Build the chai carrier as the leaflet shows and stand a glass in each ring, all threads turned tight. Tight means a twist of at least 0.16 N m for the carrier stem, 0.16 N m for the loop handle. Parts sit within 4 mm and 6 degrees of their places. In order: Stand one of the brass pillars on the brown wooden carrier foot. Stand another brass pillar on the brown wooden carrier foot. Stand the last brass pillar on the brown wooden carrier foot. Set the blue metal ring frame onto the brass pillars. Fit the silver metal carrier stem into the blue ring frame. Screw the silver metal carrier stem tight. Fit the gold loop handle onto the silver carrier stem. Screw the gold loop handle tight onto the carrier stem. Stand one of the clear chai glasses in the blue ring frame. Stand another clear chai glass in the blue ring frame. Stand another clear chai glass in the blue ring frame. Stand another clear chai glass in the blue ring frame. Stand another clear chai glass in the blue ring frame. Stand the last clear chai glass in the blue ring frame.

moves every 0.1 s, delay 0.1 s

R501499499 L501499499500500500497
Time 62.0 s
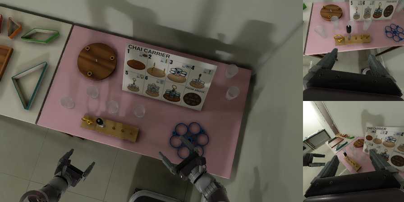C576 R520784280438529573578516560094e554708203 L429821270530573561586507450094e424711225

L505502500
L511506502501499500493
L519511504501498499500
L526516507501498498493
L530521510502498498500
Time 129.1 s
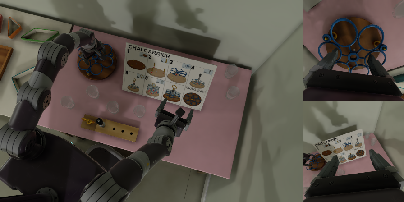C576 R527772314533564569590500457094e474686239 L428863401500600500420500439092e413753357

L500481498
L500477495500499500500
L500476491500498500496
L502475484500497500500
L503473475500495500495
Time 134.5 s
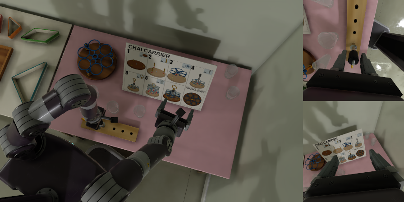C576 R528772314533564569590500457094e474686239 L441847313500600500463500407044e442719313

hold
hold
L499499500500500500460
L499499500500500500460
L499499500500500500464
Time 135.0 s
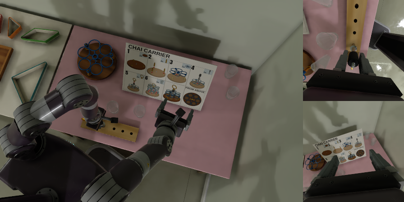C576 R528772314533564570590500457094e474686239 L441849313500600500463500407027e443721313

hold
hold
hold
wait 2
L499491499
L499482499
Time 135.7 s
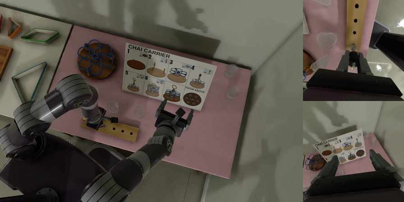C576 R528772314533564569590500457094e474686239 L441849314500600500463500407027e443721314

L499475499
L499470499
L499465499
L499463499
L499468499e475474487
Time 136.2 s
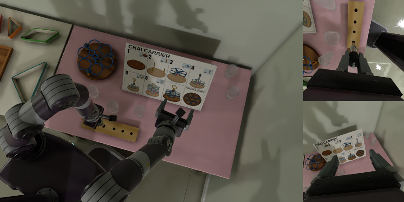C576 R528772314533564570590500457094e474686239 L441834313500600500463500407027e434707309

Re499500499 L499476500e478483488
L499487500e488492494
Le497498499
hold
hold
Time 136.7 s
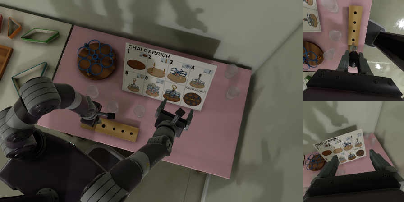C576 R527772314533564570590500457094e474686239 L441824313500600500463500407027e426699304

hold
hold
L498498500500499499500
L498498501499498498500
L497498501499497498500
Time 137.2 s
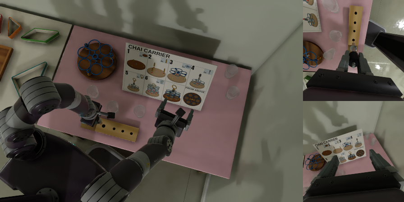C576 R528772314533564570590500457094e474686239 L441824314501600500464500407027e426699304

L497498501499496497500
L497498502499495496500
L497497503499494496500
L497497503499493495500
L498496504499491493500
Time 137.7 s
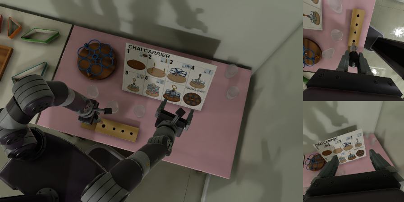C576 R528772314533564570590500457094e474686239 L440823315507600498473500404027e421699305

Re500499500 L499495504498490492500e479502496
Re500498500 L501494505498489491500e482501498
L505494508499488490500
L508493511499488489500e485502498
L510490515500487488500e489500501
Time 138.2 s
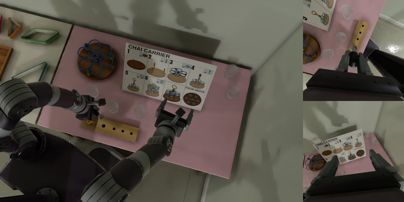C576 R528772314533564569590500457094e474686239 L441821319524597499494500400027e409700302

Re499500499 L513488521501486487500e490500502
L514486528501485486500e493500507
L513483538502484486500e495498513
L510480549504482485500e494497516
Re499501500 L503477558505480485500e493496519
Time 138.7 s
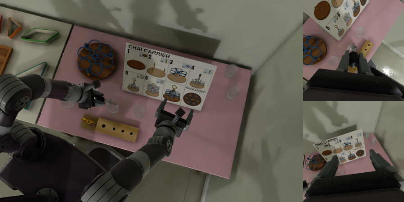C576 R528772314533564570590500457094e474686240 L448814335547588510522500402027e405699306

L495478557505481488500e491496518
L490482546504484491500e491498511
L490486531503489494500e493499506
L493492515502494497500e497499503
Re498502498 Le500499502
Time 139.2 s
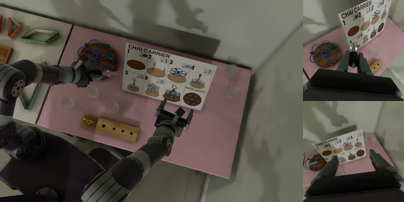C576 R527772314533564570590500457094e475686240 L445805359556577530548500412027e400698314

hold
L500499499
hold
L499500500
L497502505499501502500
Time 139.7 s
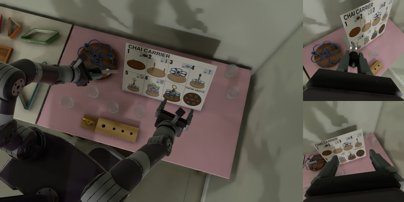C576 R528772314533564569590500457094e474686239 L445805360556577531549500413027e400697315

L495505511497502505500
L493509517496503508500
L491512522496504510500
L489513525495505511500
L489513527495505512500
